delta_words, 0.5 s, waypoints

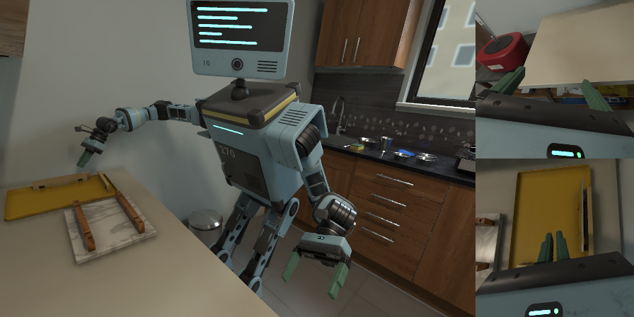R -672 387 948, -36 79 -50, -81 0 59, 8. L 185 410 393, -56 41 -72, -58 42 69, 110. Base. Camera 1300, 2 31 95, 100 -7 0

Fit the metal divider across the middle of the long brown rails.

R left 50 down 14 away 35 cw 12 open 1 L right 0 B500500500
